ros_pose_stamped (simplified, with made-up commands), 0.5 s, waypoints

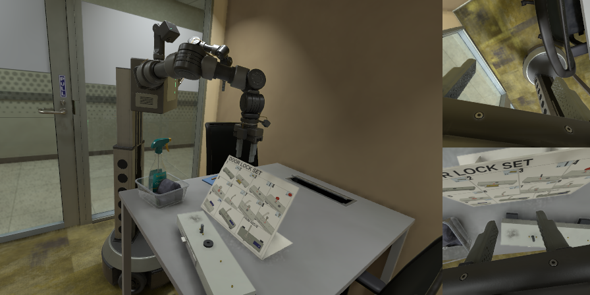R 558 -526 1055, 1 0 -100, 70 -72 1, 56. L 426 468 1283, 0 0 -100, 0 -100 0, 110. Base. Camera 464 -1387 1313, 0 97 -26, 99 3 10
right_pose: {position: {x: 0.5579, y: -0.5261, z: 1.0550}, orientation: {x: 0.926, y: 0.377, z: 0.004, w: 0.002}}
right_gripper: {position: 0.0560}
left_pose: {position: {x: 0.4258, y: 0.4679, z: 1.2830}, orientation: {x: 1.000, y: 0.000, z: 0.000, w: 0.000}}
left_gripper: {position: 0.1100}
base: {forward: 0.0000, left: 0.0000, turn_left: 0.000}

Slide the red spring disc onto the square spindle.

right_pose: {position: {x: 0.6187, y: -0.4236, z: 1.0569}, orientation: {x: 0.883, y: 0.470, z: 0.003, w: 0.002}}
left_pose: {position: {x: 0.4256, y: 0.4679, z: 1.2832}, orientation: {x: 1.000, y: 0.000, z: 0.000, w: 0.000}}
